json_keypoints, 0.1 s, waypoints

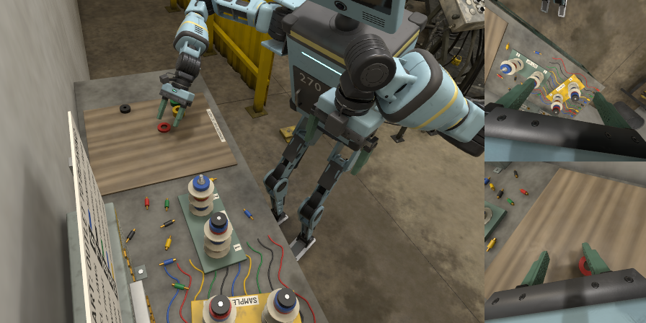R 498 -355 912, 62 19 -76, 29 -96 0, 62. L 506 268 1259, 0 0 -100, 0 100 0, 110. Base. Camera 1015 463 1755, -51 -44 -74, -72 69 9
{"right": {"points": [423.6, -377.6, 1004.0, 485.6, -315.6, 912.3, 509.5, -394.1, 912.1]}, "left": {"points": [505.9, 268.2, 1379.1, 506.2, 333.0, 1258.9, 506.1, 203.0, 1259.2]}, "base": [0.0, 0.0, 0.000]}

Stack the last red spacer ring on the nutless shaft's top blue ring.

{"right": {"points": [415.2, -414.9, 990.7, 477.1, -352.3, 899.4, 501.4, -430.6, 899.0]}, "left": {"points": [506.2, 268.1, 1378.6, 506.2, 333.0, 1258.5, 506.3, 203.0, 1258.6]}, "base": [-0.1, -0.4, 0.000]}
